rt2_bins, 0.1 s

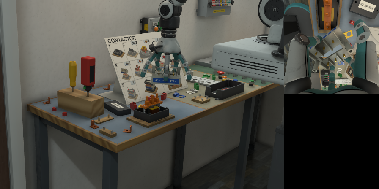R 469 47 159, 1 -1 -100, 63 -78 1, 84, tips 0 -53 146, 90 -29 145, 27 40 146, -28 41 146, -89 -29 145. Base. Camera -470 1220 548, 64 -71 -30, -73 -68 4

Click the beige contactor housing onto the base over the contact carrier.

0 126 141 127 128 128 155 143 128 128 128 128 128 128 128 128 128 128 128 128 128 128 128 128 128 128
